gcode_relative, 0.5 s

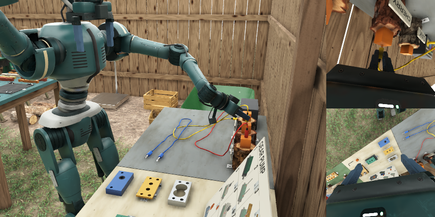R 370 -199 501, 0 0 -100, 0 100 0, 110. L 683 300 169, 55 62 -56, -75 66 -1, 12. Base. Camera 1039 -828 626, -53 78 -35, 83 56 -1

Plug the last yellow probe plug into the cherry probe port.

T2 G91 G1 X0.3 Y0.1 Z-16.0 A0.0 B0.0 C0.0 S0.5
